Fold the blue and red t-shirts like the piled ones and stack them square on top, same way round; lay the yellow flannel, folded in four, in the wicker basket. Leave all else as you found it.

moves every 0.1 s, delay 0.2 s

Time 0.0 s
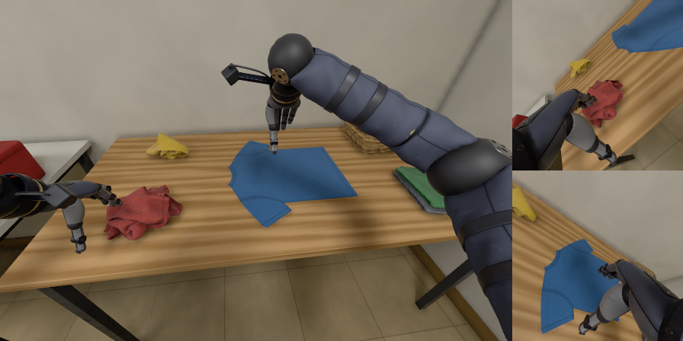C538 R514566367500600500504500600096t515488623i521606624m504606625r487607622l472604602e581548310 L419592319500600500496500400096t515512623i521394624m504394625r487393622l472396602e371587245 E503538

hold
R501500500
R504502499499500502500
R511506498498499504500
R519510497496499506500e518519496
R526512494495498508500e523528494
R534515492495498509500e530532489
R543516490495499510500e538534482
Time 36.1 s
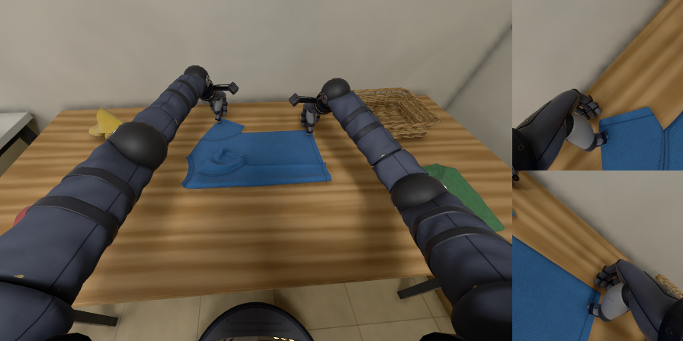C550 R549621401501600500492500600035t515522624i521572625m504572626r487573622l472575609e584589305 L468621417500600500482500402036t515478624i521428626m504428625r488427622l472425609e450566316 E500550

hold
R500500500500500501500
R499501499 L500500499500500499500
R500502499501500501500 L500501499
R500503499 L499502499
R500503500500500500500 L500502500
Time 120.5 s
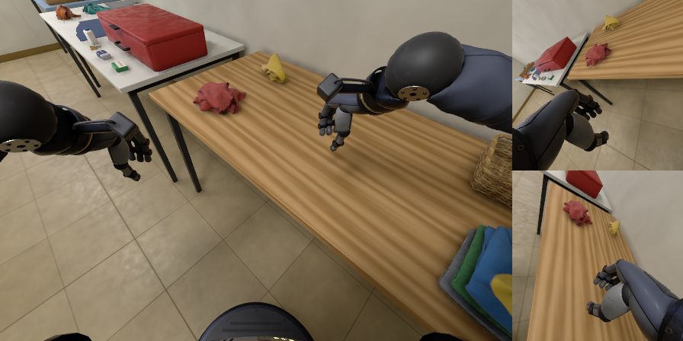C550 R544578337500600500483500599036t515522624i521572625m504572625r487573622l473575609e626545283 L442583320500600499500499400036t515478625i521428625m504428625r487427622l472425610e371554267 E500550

B500500580
B500500577
B500500575
R501500499 B500500571
B500500568
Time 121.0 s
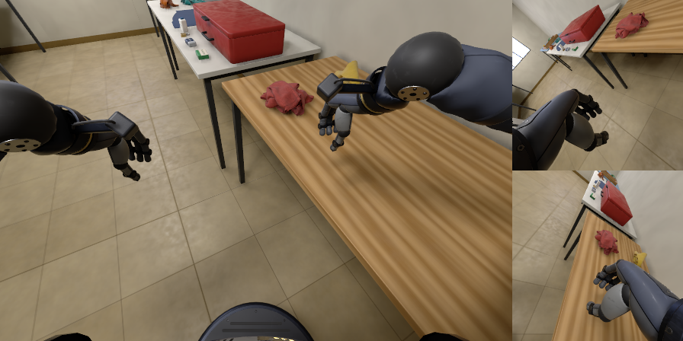C550 R544578337500600500483500599036t515522624i521572625m504572625r487573622l473575609e626545283 L442583320500600500500500400036t515478625i521428625m504428625r487427622l472425610e371554266 E500550

L501500500 B500500564
B500500560
B500500555
B500500551
B500500547
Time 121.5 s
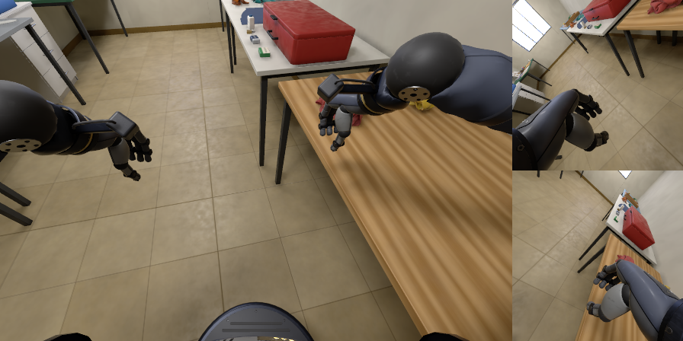C550 R544578337500600500483500599036t515522624i521572625m504572625r487573622l473575609e626545284 L442583320500600500500500400036t515478625i521428625m504428625r487427622l472425610e371554266 E500550

B500500542
R501500499 L501500500 B500500536
B500500531
L501500500500501500500 B500500526
B500500521
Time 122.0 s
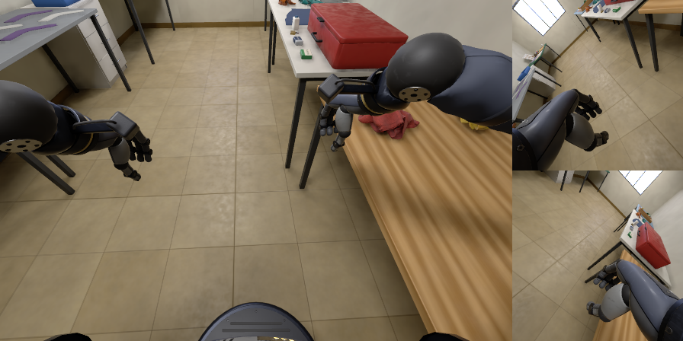C550 R544578337500600500483500599036t515522624i521572625m504572625r487573622l473575609e625545285 L442583320500600500500500400036t515478625i521428625m504428625r487427622l472425610e371554264 E500550

B500500515
R501500500 L501499501 B500500509
hold
B504500500
B512500500
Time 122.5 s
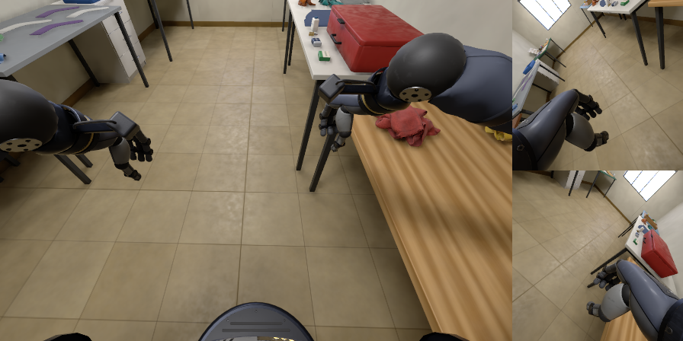C550 R545578337500600500483500599036t515522624i521572625m504572625r487573622l473575609e625545286 L442583321501600500499500400036t515478625i521428625m504428625r487427622l472425610e370554263 E500550

B521500500
B530500499
B538500499
L500501501 B546500500
B552500500
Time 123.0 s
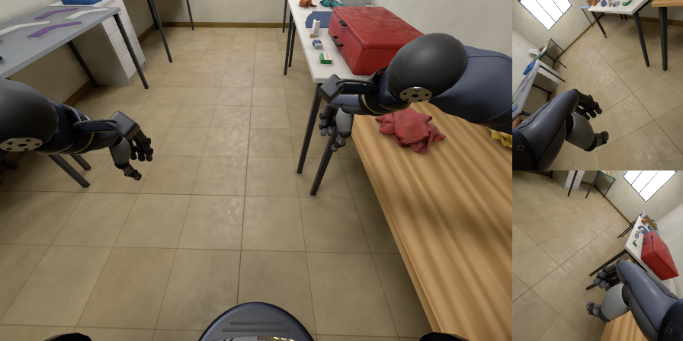C550 R545578337500600500483500599036t515522624i521572625m504572625r487573622l473575609e625545285 L442583321501600500499500400036t515478625i521428625m504428625r487427622l472425610e370554261 E500550

B558500500
B562500500
R500500501 B566500500
B569500500
B571500500
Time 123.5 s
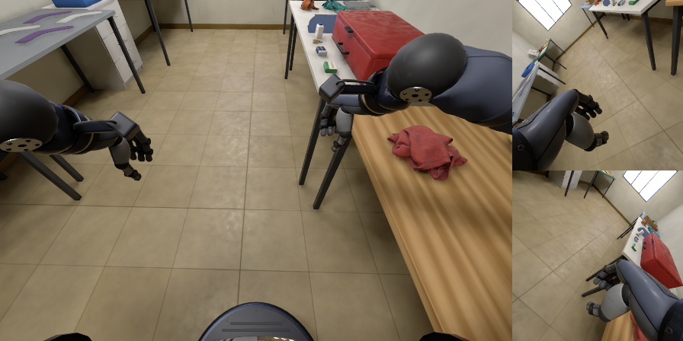C550 R545578337500600500483500599036t515522624i521572625m504572625r487573622l473575609e624545283 L442583321500600500499500400036t515478625i521428625m504428625r487427622l472425610e370554260 E500550

B571500500
B571500500
B569500501
B566500501
B561500500
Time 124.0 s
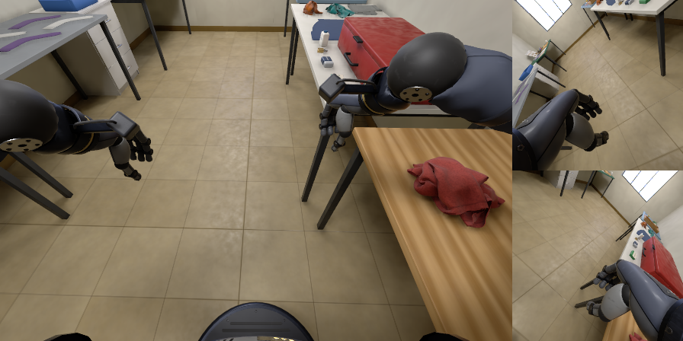C550 R545578337500600500483500599036t515522624i521572625m504572625r487573622l473575609e624545282 L442583321500600500499500400036t515478625i521428625m504428625r487427622l472425610e370554259 E500550

B556500500
B550500500
B543500500
B536500500
B528500500
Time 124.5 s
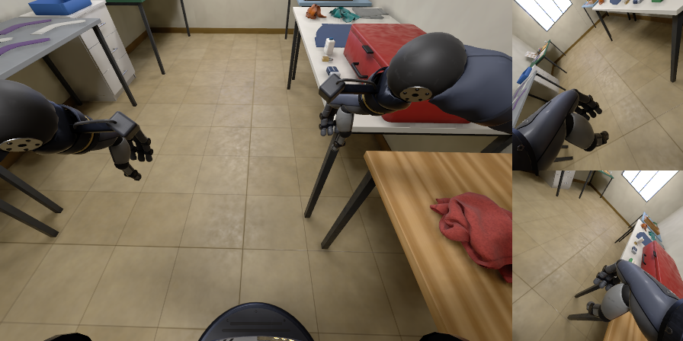C550 R545578337500600500483500599036t515522624i521572625m504572625r487573622l473575609e624545284 L442583320500600499499499400036t515478625i521428625m504428625r487427622l472425610e370554260 E500550

B519500500
B510500500
B503500499
B501500493
B501500484
